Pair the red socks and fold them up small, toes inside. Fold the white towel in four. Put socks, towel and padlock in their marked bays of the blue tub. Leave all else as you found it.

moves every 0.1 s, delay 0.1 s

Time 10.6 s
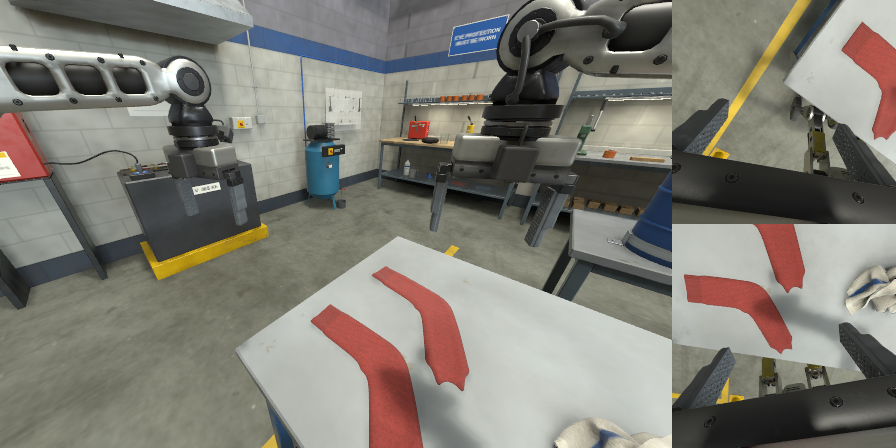C526 R552540319500600500593500465110e592497256 L444546347500600500593500464110e404498292 E521526

B504500435
L499500500 B503500440
B503500446
L499500499 B503500453
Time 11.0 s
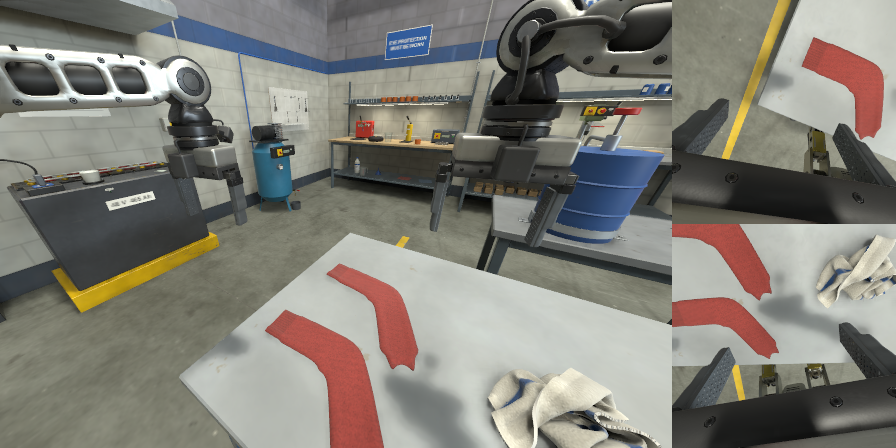C526 R552540319500600500593500465110e590497259 L444546347500600500593500464110e402498289 E521526

B503500460
R499500501 B502500466
L499500500 B501500474
B501500482
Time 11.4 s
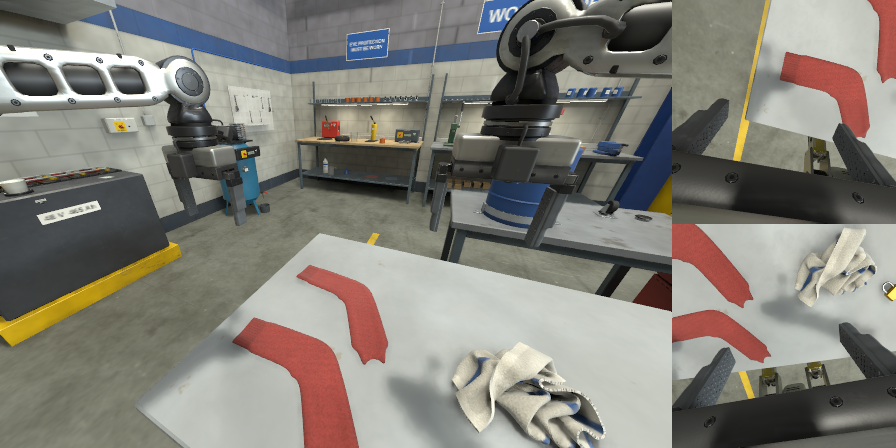C526 R552539319500600500593500464110e591497258 L444546347500600500593500464110e402498290 E521526

R499500500 L498500499 B501500490
hold
hold
L500500500
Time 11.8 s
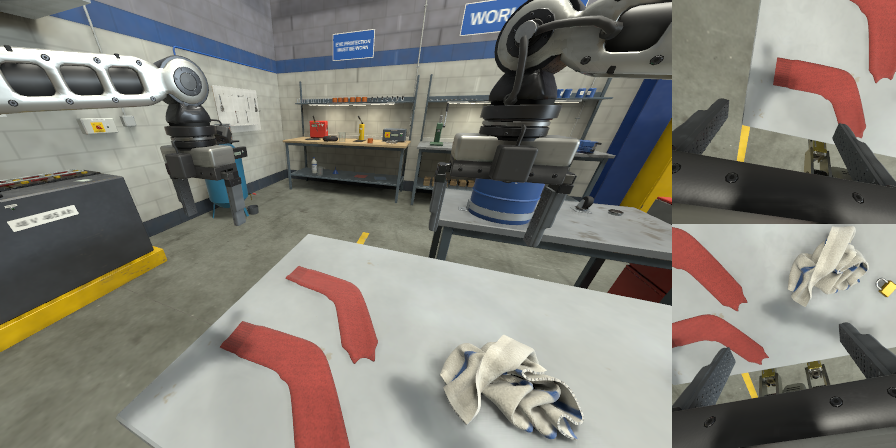C526 R552540319500600500593500465110e590497259 L444546347500600500593500464110e401499289 E521526

hold
hold
E493506
E470524
E438550
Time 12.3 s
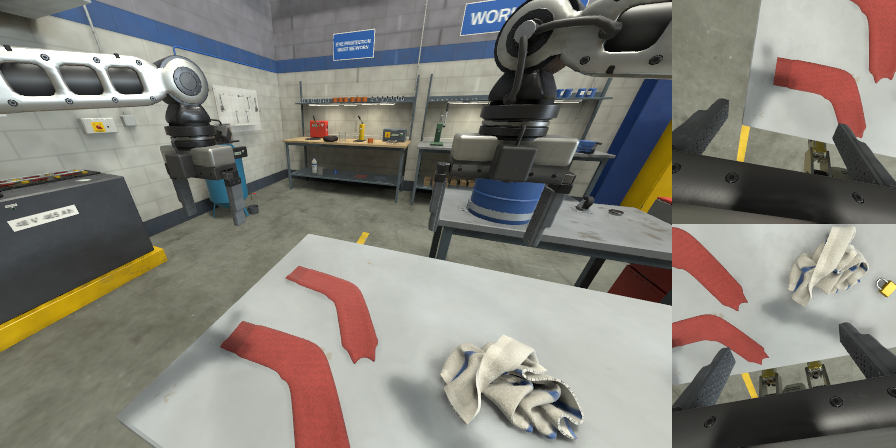C527 R550539320500600500594500466110e590497260 L442545346500600500594500466110e401498288 E520527

E407575
E391588
E396584
E420564
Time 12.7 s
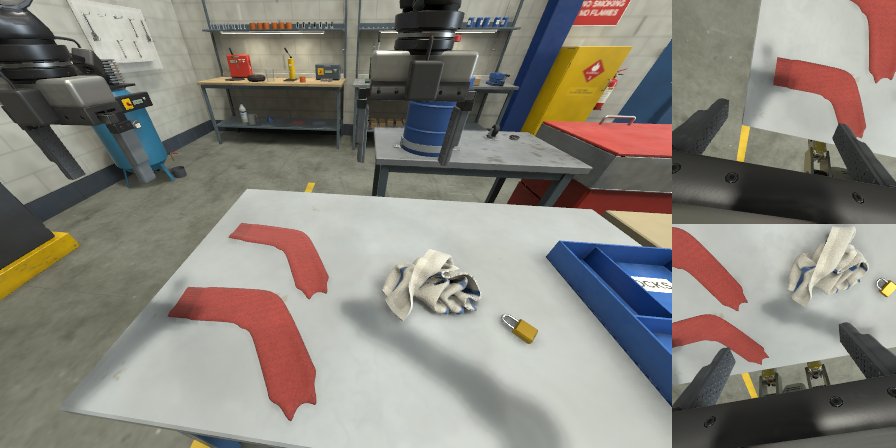C544 R513533334500600500600500502110e572490292 L403539319500600500600500502110e385492249 E498544

hold
hold
hold
hold
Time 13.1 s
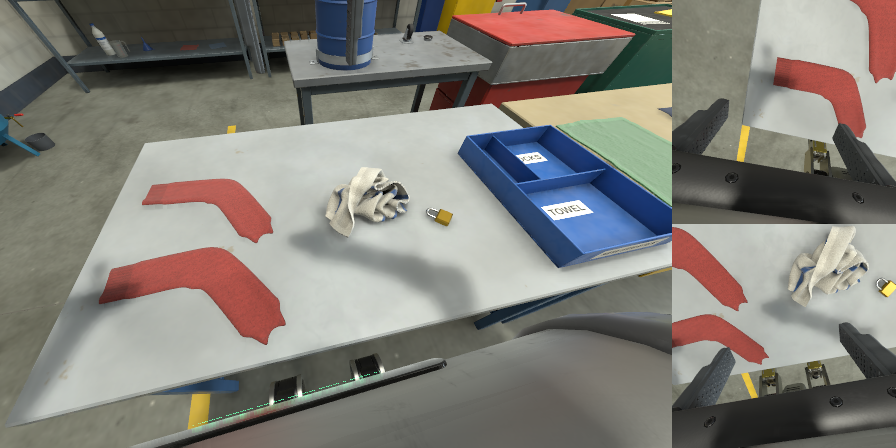C554 R491529336500600500597500523110e557486308 L386535299500600500597500523110e384488227 E486554

hold
hold
hold
R496506499500503500497
R491514499500506500491
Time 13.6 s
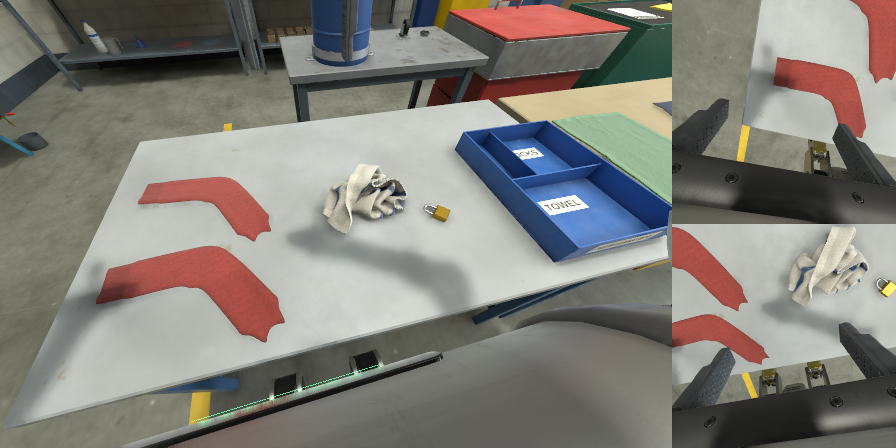C554 R490529336500600500597500523110e556486308 L386535298500600500597500523110e384488226 E486554

R485523498500510500500
R481530497500514500493
R478535496500517500500
R477537496500517500493
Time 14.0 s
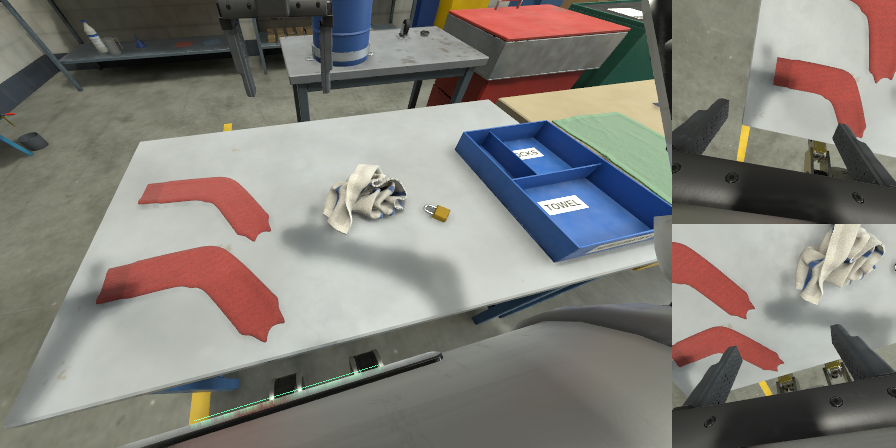C554 R484540335500600500600500506094e552489310 L386535298500600500597500523110e384488226 E486554

R476538497500517500500
R476537497500518500493e477510502
R476537497500518500500
R476537496500517501493
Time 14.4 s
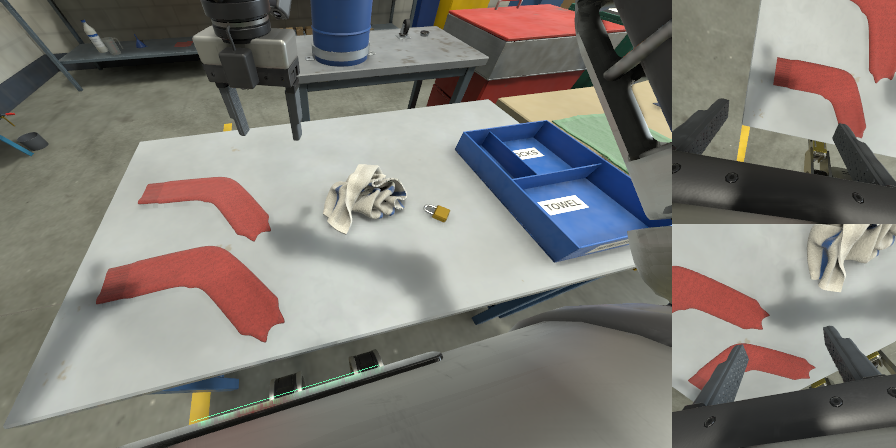C554 R474556334501600500598499480080e543494312 L386535298500600500597500524110e384488226 E486554

R476537497500517501500
R476537497500518500493 L500500500
R476537497500518500500
R476537496501517500493
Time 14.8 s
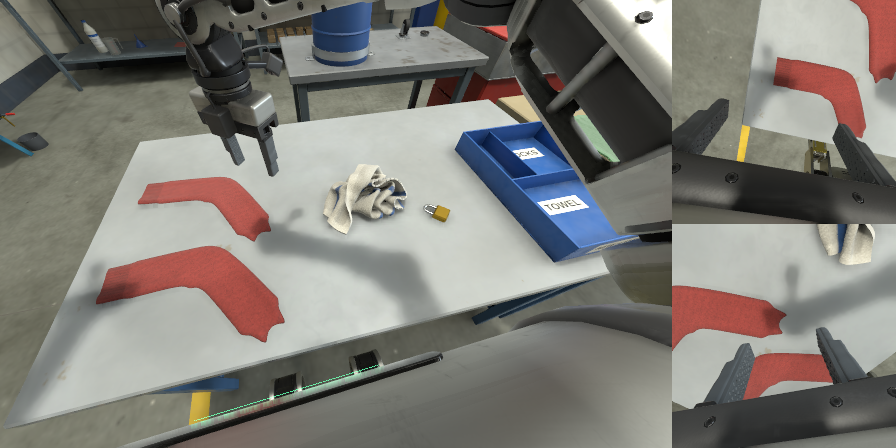C554 R463572332500600499590499456066e532501313 L386535298500600500597500524110e384488226 E486554

R477537497501517500500
R477537497500517501493
R477536497500517501500
R479532497500515500500
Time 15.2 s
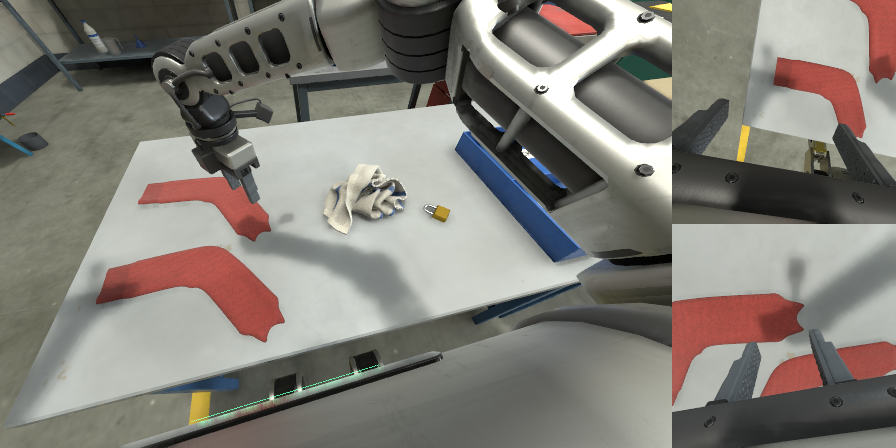C554 R452589331500600500573500432052e518514310 L386535298500600500597500523110e384488226 E486554

R484524497500511500500
R490516498501508500500
R495508500e496509498
R498502500500501501497
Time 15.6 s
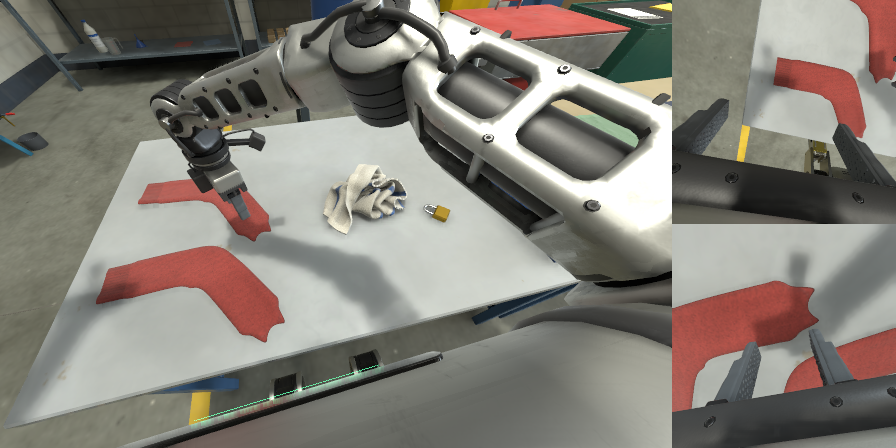C554 R447597330500600500564500423052e512521308 L386535298500600500597500523110e384488226 E486554

R500500500500500501497
R501500500500500500497
hold
hold
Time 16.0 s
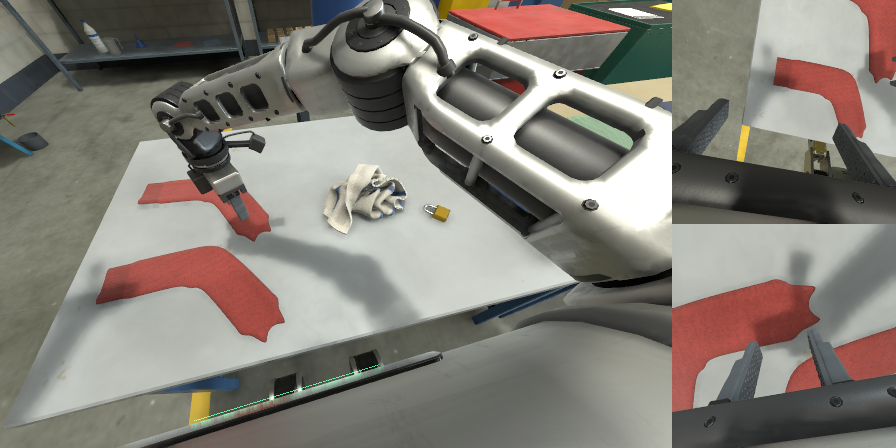C554 R447597330500600500564500423049e513521308 L386535298500600500597500524110e384488226 E486554

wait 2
L497500499500499500500
L493500497501498500500
L488501495502496499500
L484502494503495499500e497504489
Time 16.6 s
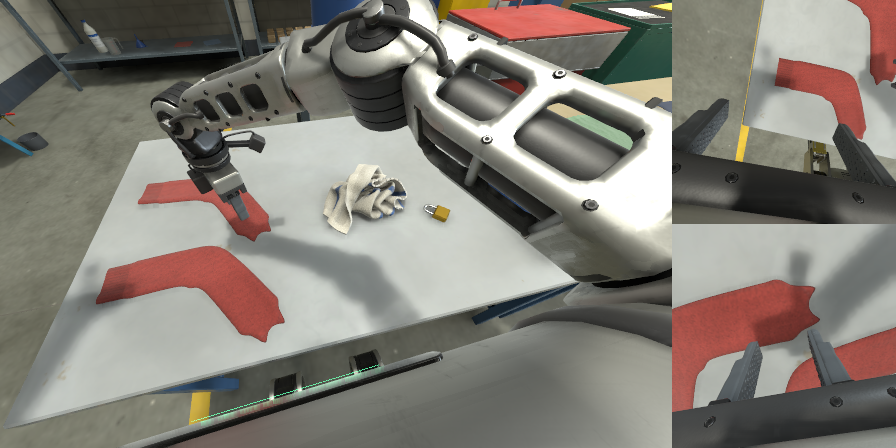C554 R447597330500600500564500423049e513521308 L383535297500600501596499526110e383489224 E486554

L480503492503493499500e498503486
L477504490504492499500e496506484
L473507488505491498500e494511481
L471510486505490498500e494514480
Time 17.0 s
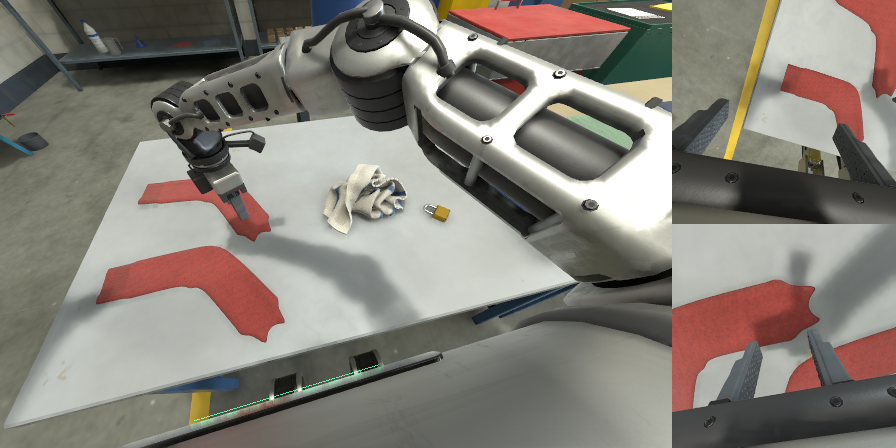C554 R447597330500600500564500423049e513521308 L375537293502600506593496535110e382491220 E486554

L470514485505489497500e494516480
L470517485505489496500e493519480
L471522485505490496500e493522481
L473528486505490495500e493526482
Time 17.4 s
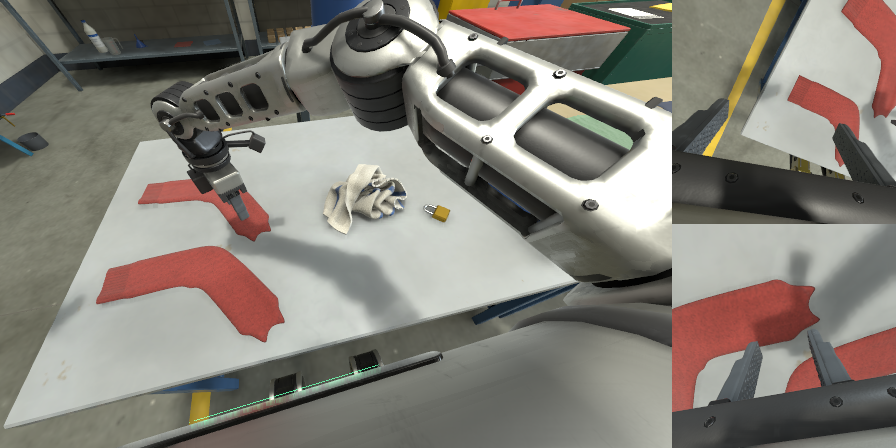C554 R447597330500600500564500423049e513521308 L361545286506599516585487550110e378501209 E486554

L476532488505491494500e493529485
L480536492505492494500e493531489
L486541497504493494500e494534492
L492544502504494494500e494535497
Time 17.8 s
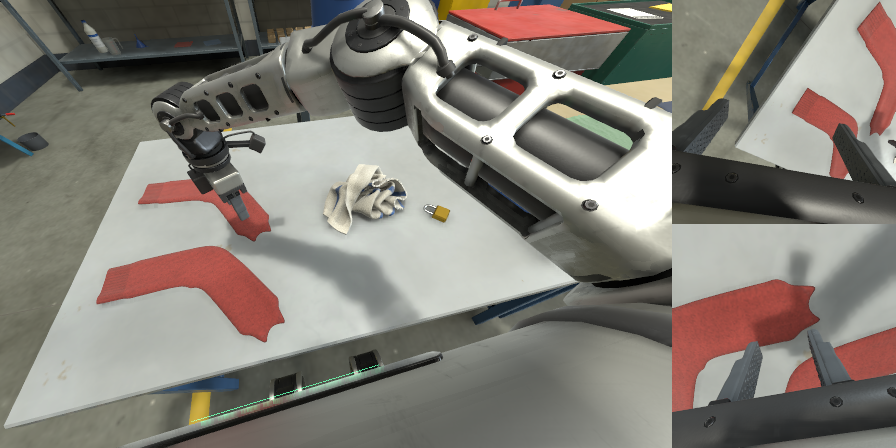C554 R447597330500600500564500423049e513521308 L352560283513596524577475559110e375514204 E486554

L498545508503496494500e494535503
L504545515503499494500e495531510
L510545521502501495500e496531515
L515543526502503496500e496531519
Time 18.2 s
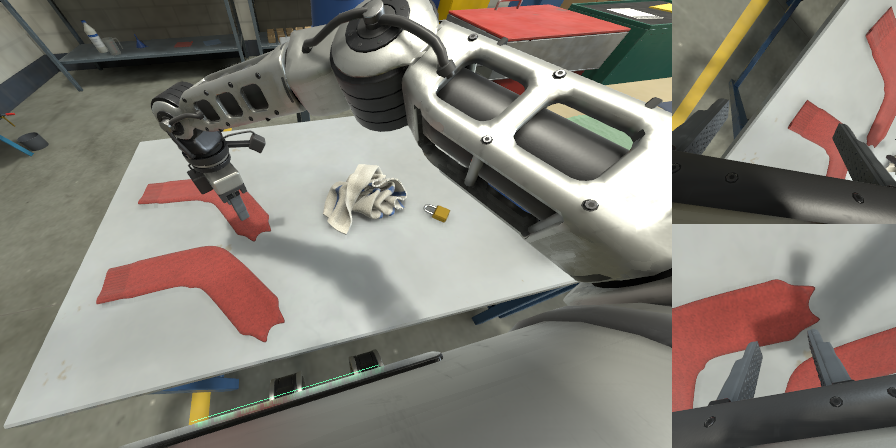C554 R447597330500600500564500423049e513521308 L353576288520594528573467560110e373525206 E486554

L520538532502504497500e497525524
L523532537502506499500e499521528
L525527539501508501500e500517532
L527523539501509503500e501512534
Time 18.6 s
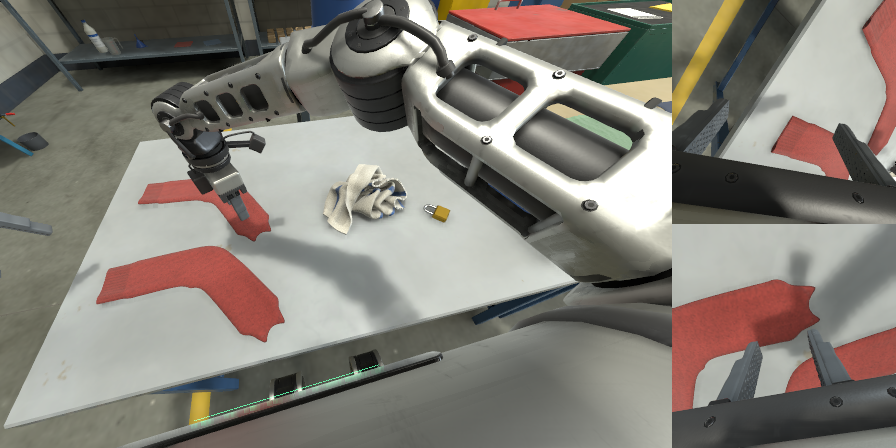C554 R447597330500600500564500423049e513521308 L363594304525592528577463552110e372538220 E486554

L527516540502510504500e502505535
L525511539502510506500e504503533
L523507537502510507500e505500533
L521503535501510509500e506495533
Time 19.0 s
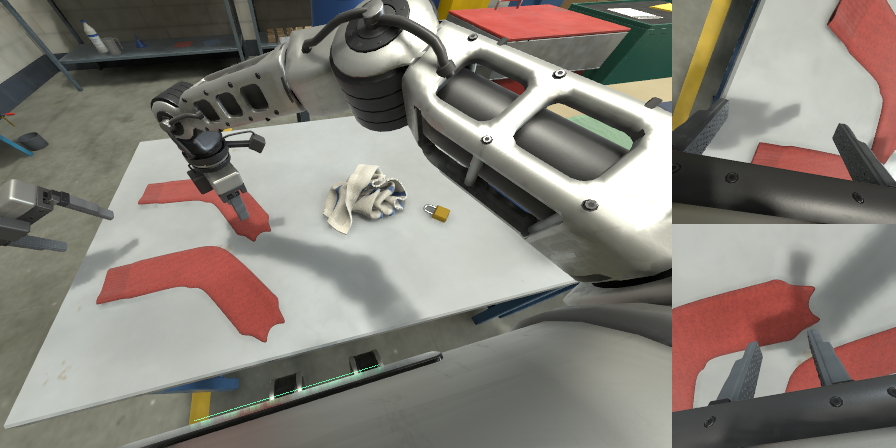C554 R447597330500600500564500423049e513521308 L373599318523593528585467541110e373540231 E486554

L518498533502510510500e506491531
L514495530502509510500e506487528
L511493527502508510500e506486525
L508490525502508510500e507486522
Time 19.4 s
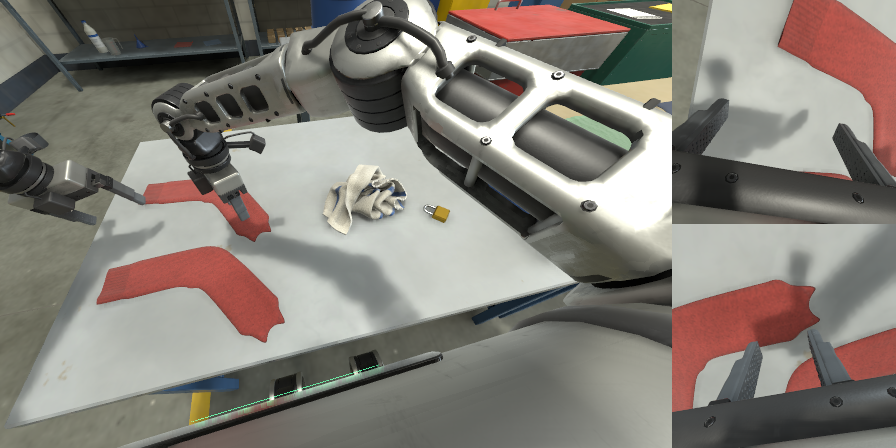C554 R447597330500600500564500423049e513521308 L380597333512595527595481526110e377534247 E486554

L506489522502507510500e507485518
L504489518502506509500e506486515
L502491515502504508500e505487513
L500491513501503507500e505491511
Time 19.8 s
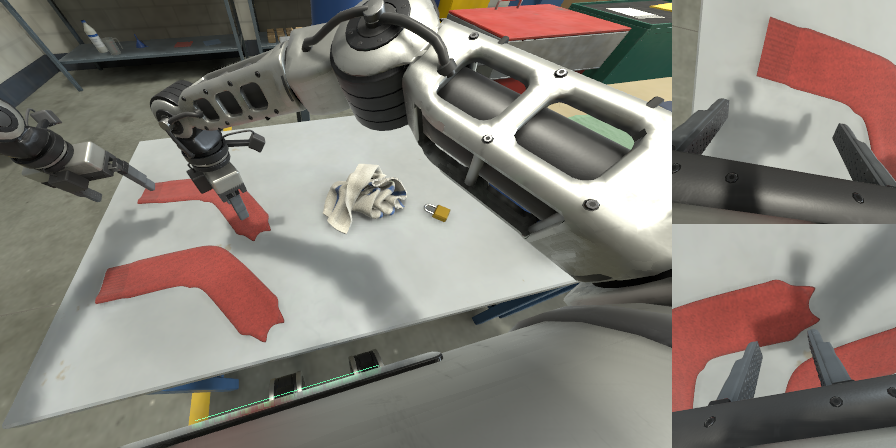C554 R447597330500600500564500423049e513521308 L382592341502596529598493517110e380528254 E486554

L500492510501503506500e505492508
L501495506501503504500e503493506
L500497504501501503500e501497503
L500498502e501498501
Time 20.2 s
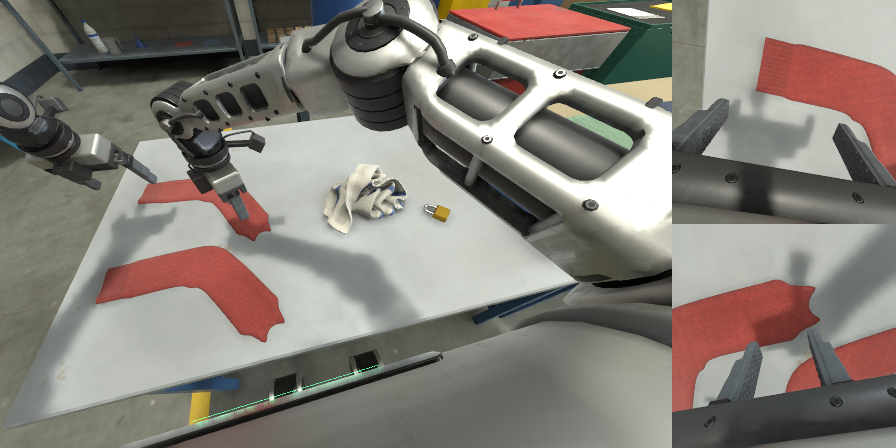C554 R447597330500600500564500423049e513521308 L382590345496595531599500514110e381526257 E486554

L500500500500500500500
hold
hold
R501507501500499500500 L499506504500500500489
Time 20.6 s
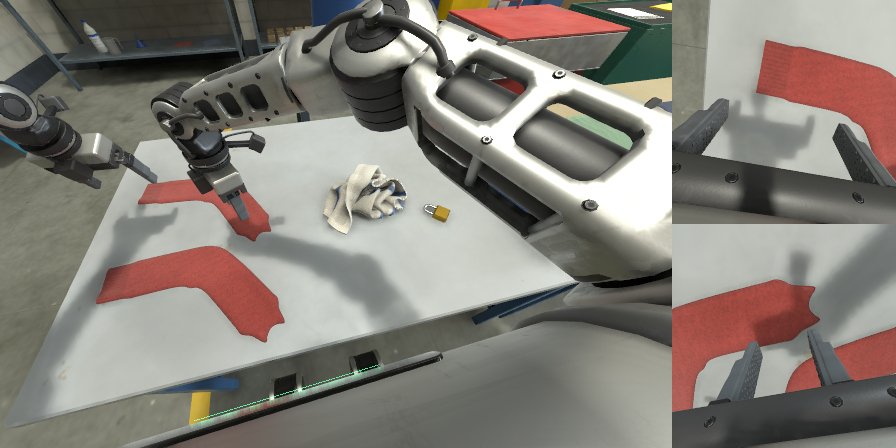C554 R447597330500600500564500423049e513521308 L382590345496595531599500514110e381526257 E486554

R503515502500498500500 L498514510500500500465
R504524504500497500500 L497522517
R505528504 L496527522500500500478
R503526502500498500500 L496530523
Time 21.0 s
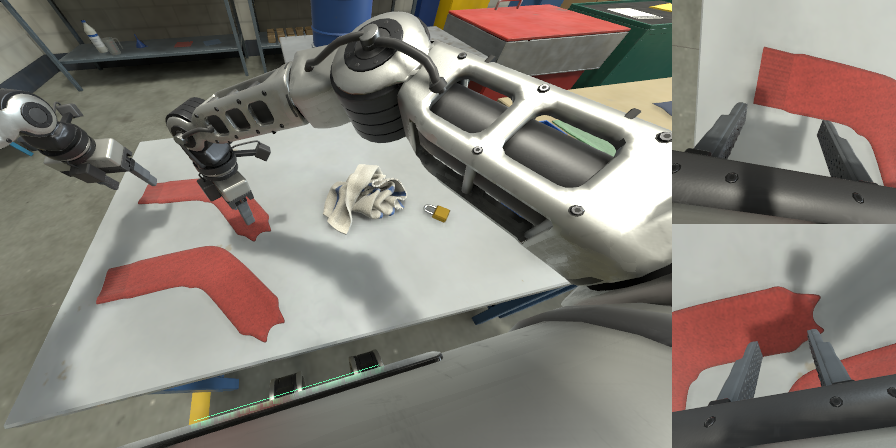C554 R449606331500600500567500425049e513527309 L381598351496595530599500514053e386531264 E486554

R501521502 L496531521500500500497
R501517500e500517500 L497527514
R501513500 L499522507
R501507500 L499517502
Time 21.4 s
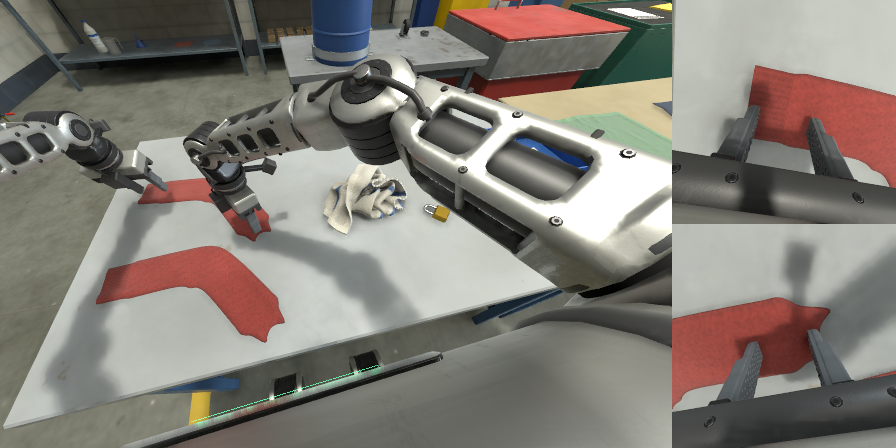C554 R449613331500600500568500426049e513532308 L380609357496595530599499514050e392537271 E486554

L499514501
R500504500 L499508501
hold
hold
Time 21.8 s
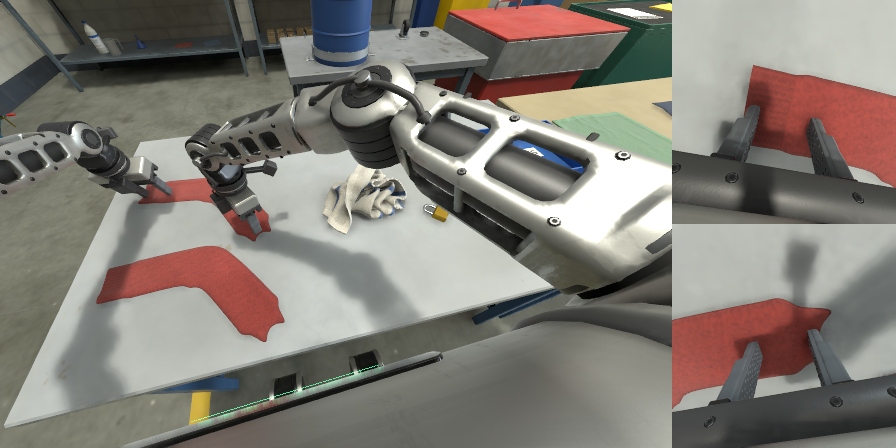C554 R449613332500600500568501426049e512533309 L379612358496595531599500514050e394540273 E486554

R499504501500500500490 L502505500499500500490
R498504502500500500490 L503505500499500500490
R498504503499500499490 L504505500499500500490
R498504503 L505504500500500500490
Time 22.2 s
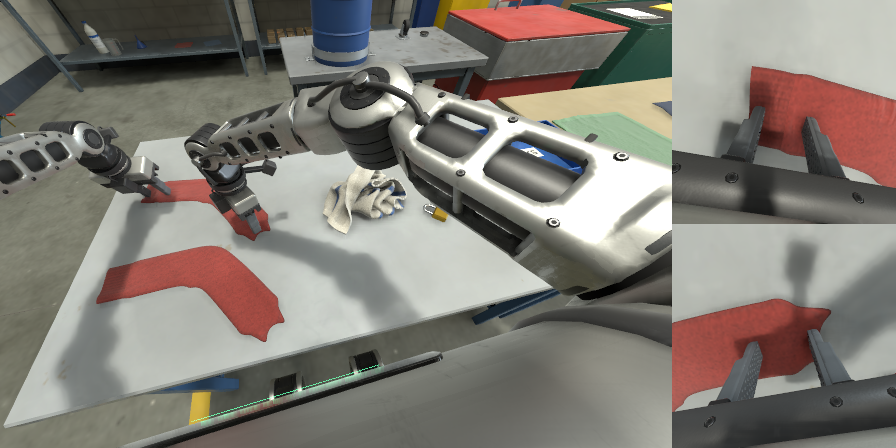C554 R448613332500600500567501426049e512533308 L380612358496595531599500514031e394540273 E486554

R497504503500500500500 L505504500500500500490
R498503503500500500490 L504504500499500499490
R498503503500500500490 L503504500499500499490
R498503502499500500490 L504504500499501500490
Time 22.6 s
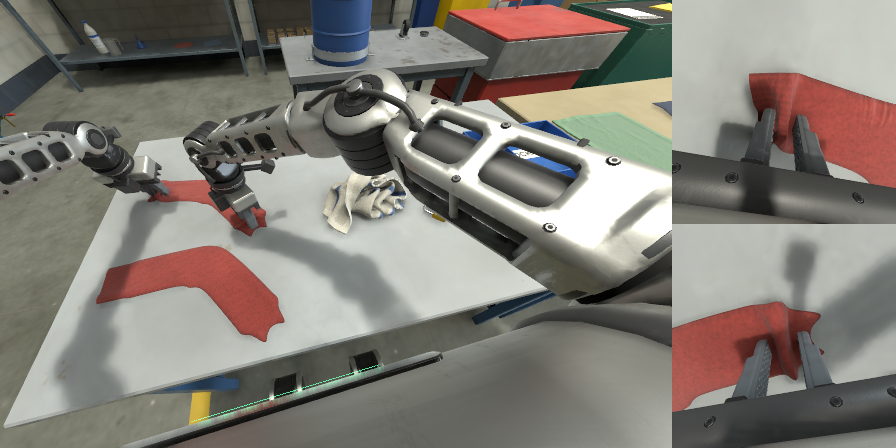C554 R448613334500600500567500426029e511535307 L382612358496595531599500514011e394540273 E486554

R498503501500500500490 L503504499499501500495
R499503501500500499490 L502504500499500500495
R500503500500500499491
R500503500499500500494
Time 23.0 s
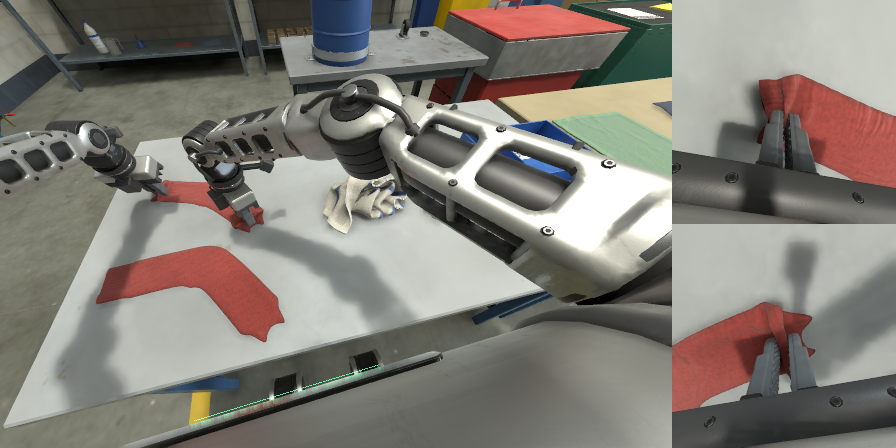C554 R447613334500600501567501426011e509535306 L383612358495595531599500514004e394540273 E486554

R500503499499500500495
hold
hold
R501496497 L501496496
R502487493 L502487491e487487488
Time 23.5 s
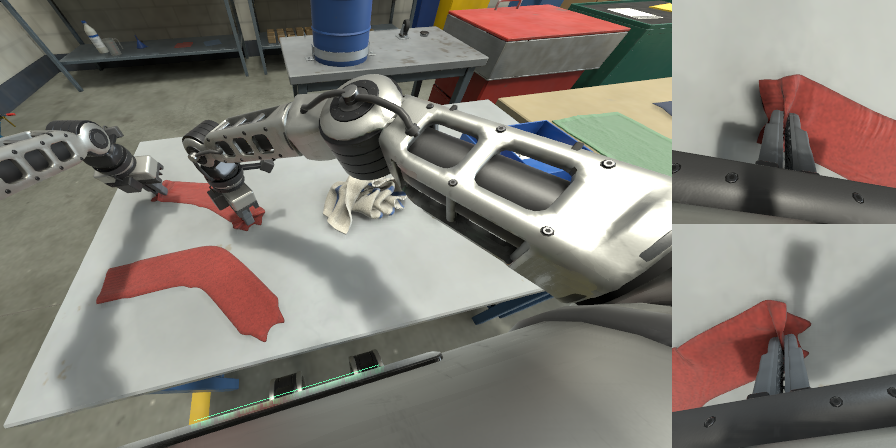C554 R447613334500600500567500426004e510535306 L383612358495595531599500514004e394540273 E486554

R504473487 L502473485e480478481
R505464481 L504465478499500499500e478475477
R508468473500499500500 L505469468497499499500
R510478465500498500500 L506479459495498498500
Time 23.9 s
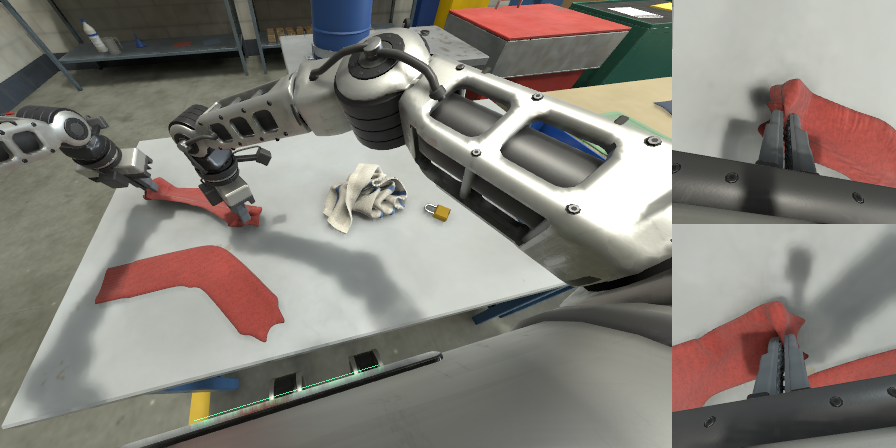C554 R448603329500600500567500426004e515526310 L384602352496595530599500514004e387532266 E486554

R511489459500498499500 L508490453493497498500
R511496458500498499500 L508497451492497498500
R512500457499497500500 L508501450492497498500e487494470
R512501457499497500500 L508502449491496498500e488495469
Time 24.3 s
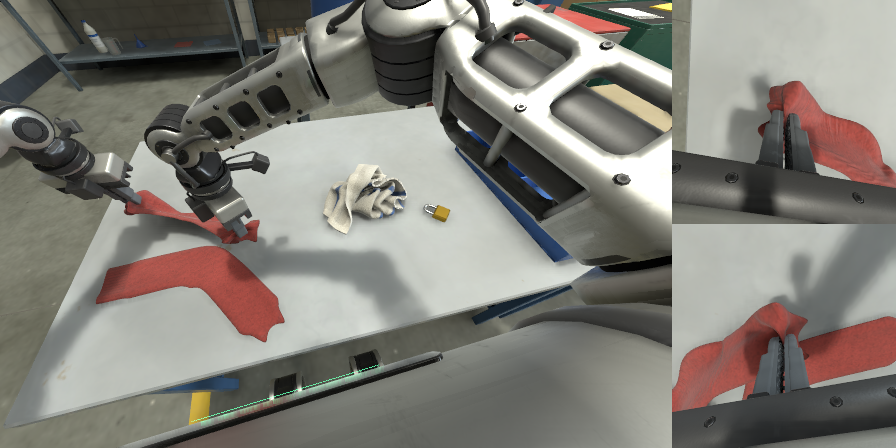C554 R453597310500600501570500428004e521514312 L387597331497598520598499518004e377527249 E486554

R513501457499497500500 L509502449491496498500e490497470
R512502457 L508502449491497498500e491500469
R512502458500498500500 L508502450491497498500e493500470
R511503460500497499500 L508505452492497498500
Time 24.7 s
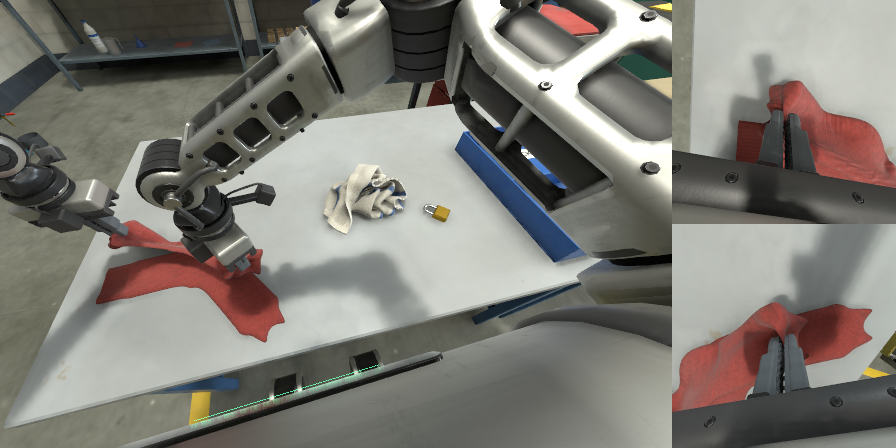C554 R458598292500600500572500431004e520509310 L391598310499600508597499523004e373526236 E486554

R509511469 L506513463494497499500
R505520480499499500500 L504521476495498499500
R503525490e494516501 L502525488
R501524496e497524504 L500524496
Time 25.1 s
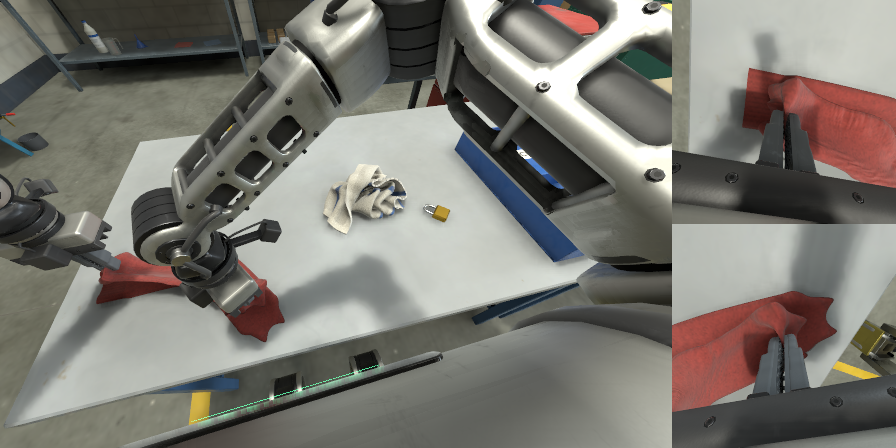C554 R462604281500600500574500433004e516512309 L393604296500600500596500526004e372528230 E486554

R500521500e501527506 L500521500
R501518501501500500512e503526506 L500517500500500500511
R503510499501500501500 L497510499501500499500
R505503495502500502516 L493504498501500497526
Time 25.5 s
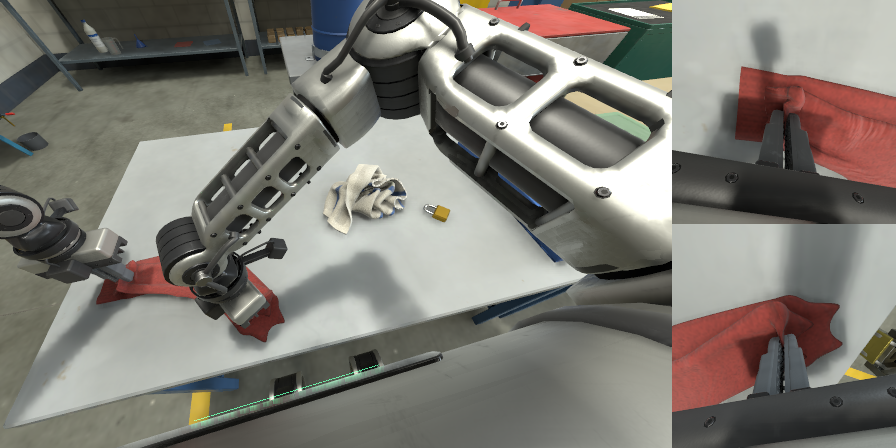C554 R462612280500600500574500433015e517521310 L393611295500600500596500526004e373530232 E486554

R506500494503500503500 L491502497501500496500
R506500494503499503515 L491501498501500496533
R506500495502500503500 L492500498501500497500
R505500495502500503500 L492501497501500497500
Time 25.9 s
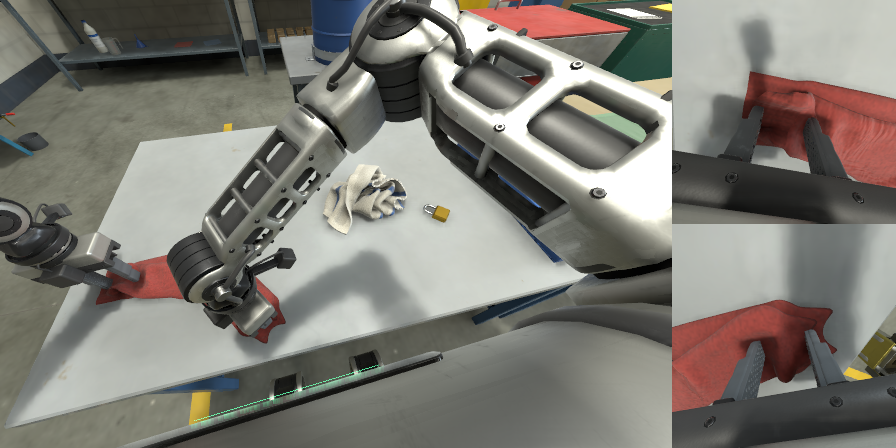C554 R464612278496600504574505433046e517520311 L390612295505600502596494526045e372530229 E486554

R503500497 L495501498
L497501499
hold
hold
